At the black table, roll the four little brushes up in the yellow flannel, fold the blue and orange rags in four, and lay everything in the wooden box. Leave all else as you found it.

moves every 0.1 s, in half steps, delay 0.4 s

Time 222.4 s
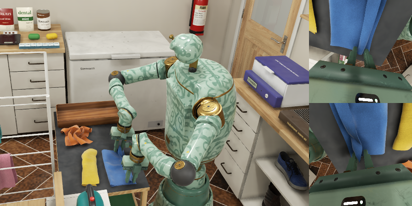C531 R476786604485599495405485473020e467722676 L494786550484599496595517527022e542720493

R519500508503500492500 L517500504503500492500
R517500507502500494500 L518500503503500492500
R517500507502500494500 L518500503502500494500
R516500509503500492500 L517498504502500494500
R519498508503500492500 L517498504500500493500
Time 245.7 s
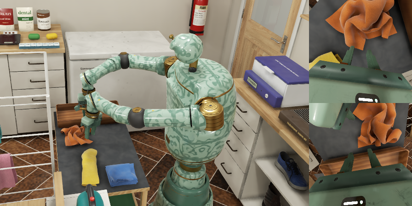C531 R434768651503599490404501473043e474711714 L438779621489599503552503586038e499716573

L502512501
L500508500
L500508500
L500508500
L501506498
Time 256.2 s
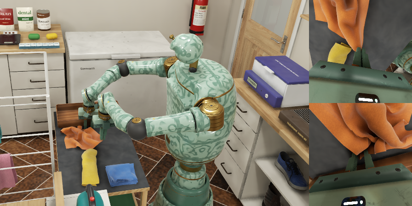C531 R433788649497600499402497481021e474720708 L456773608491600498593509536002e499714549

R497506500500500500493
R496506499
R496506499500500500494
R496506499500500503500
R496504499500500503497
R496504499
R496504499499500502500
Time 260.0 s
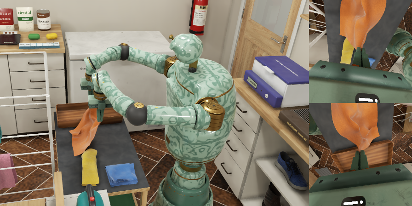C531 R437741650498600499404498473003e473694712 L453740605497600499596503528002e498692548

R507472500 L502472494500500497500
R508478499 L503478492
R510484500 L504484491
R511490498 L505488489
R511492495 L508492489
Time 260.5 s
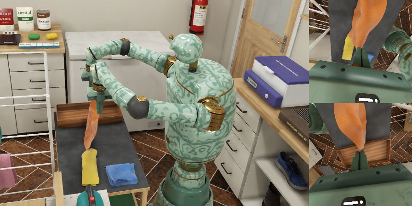C531 R439730650500600500404500473003e473689712 L453730603499600500596501528002e499687548

R512492494 L512492486
R512492494 L515492486
R513492492 L515494486
R513494492 L512494486
R510496493 L512494486
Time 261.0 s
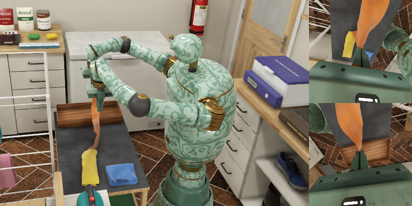C531 R441727649500600500404500473003e473686712 L454727601500600500596500528002e500684546

R509496494 L511496491
R508496496 L509498491
hold
L503498500
hold
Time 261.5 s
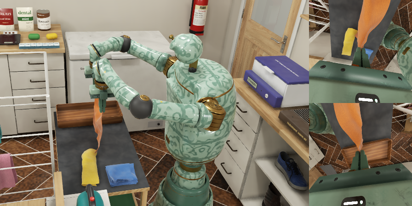C531 R444725647500600500404500473003e473684711 L457725597499600500596501528002e501682541

hold
hold
hold
hold
hold
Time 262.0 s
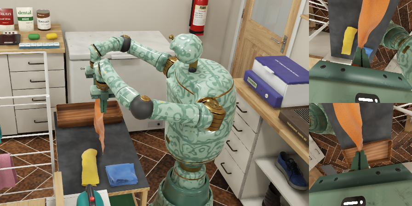C531 R444725647500600500404500473003e474684711 L458725596500600500596500528002e502682540

hold
hold
hold
hold
hold
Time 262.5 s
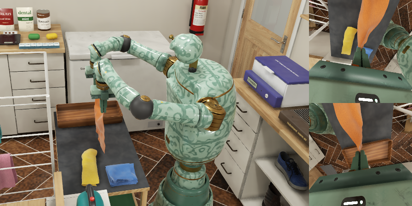C531 R444725647500600500404500473003e474684711 L458725596500600500596500528002e502682540

hold
hold
hold
hold
hold
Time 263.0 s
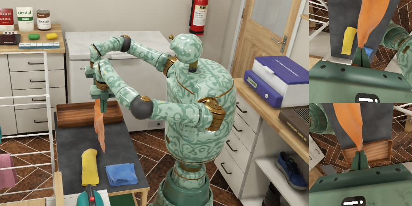C531 R444725647500600500404500473003e474684711 L458725596500600500596500528002e502682540

hold
hold
hold
hold
hold
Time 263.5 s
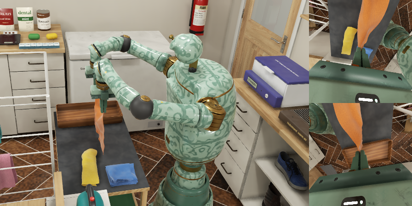C531 R444725647500600500404500473003e474684711 L458725596500600500596500528002e502682540

hold
hold
hold
R500500500 L501500498
R499502502 L501500496
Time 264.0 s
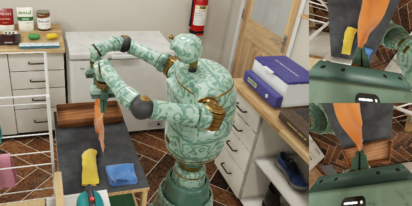C531 R444725647500600500404500473003e474684711 L458725596500600500596500528002e502682540

R499502502 L500500493
R498502503 L501500491
R499504504 L501500491
R499504504 L500502493
R498504503 L502502494
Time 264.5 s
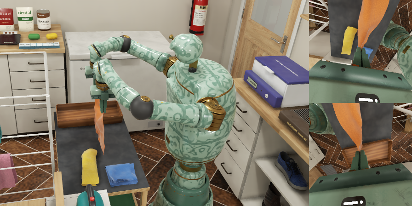C531 R444725647500600500404500473003e473684711 L458725595500600500596500528002e502682540

R498504503 L502500494
R499504502 L502500494
R499502502 L501500496
hold
hold
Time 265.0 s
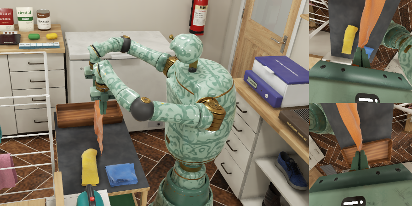C531 R443727648500600500404501473003e474685712 L458725593500600500596500528002e502683538

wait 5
R504500501 L504502501
R508504503 L509506501
R511506505 L510510503
R512506504 L510512503
R512508504 L513512502
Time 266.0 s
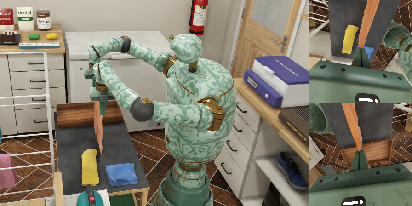C531 R443727648500600500404500473003e474686712 L458726593500600500596500528002e502683537

R514508505 L515512503
R518508506 L518510506501502498500
R521508505500500497500 L521510505
R521510505 L523510506500500497500
R523510506501500496500 L524512505501500496500
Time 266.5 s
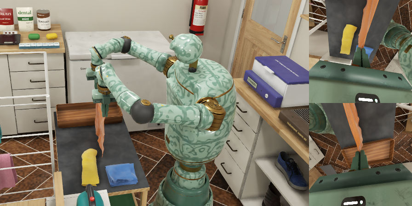C531 R446729649500600500404500473003e474687713 L460729593499600500596501528002e503684536

R524512507501500496500 L525510506501500496500
R527512507501500496500 L525510506501500496500
R527510507501500496500 L527510507501500496500
R526510509501500496500 L527512507502500497500e500514493
R527510507502500497500 L526510509502500497500
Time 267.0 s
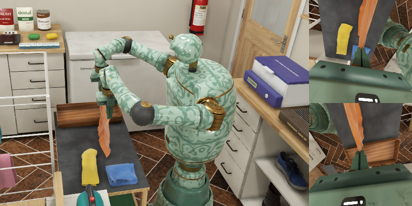C531 R451732651503600500404503473003e476688716 L466732595502600500596498527002e503686534

R527510507502500497500 L527510507501500496500
R529510508501500496500 L529510508501500496500
R527512510501500496500 L529512508501500496500
R529512508501500496500 L527512507
R527512507501500496500 L527512507501500496500
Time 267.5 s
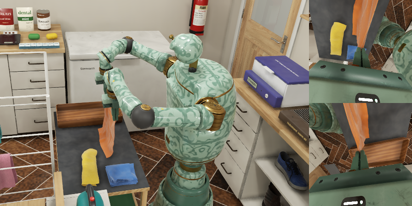C531 R458735653506600502404506473003e477689719 L473735597505600502596495527002e503688532

R529512508501500496500 L530512506
R529512508501498496500 L530512506501500496500
R529514508502498494500 L529512508502500494500
R529514508 L529514508502500494500
R529514508503500495500 L529516508502500494500
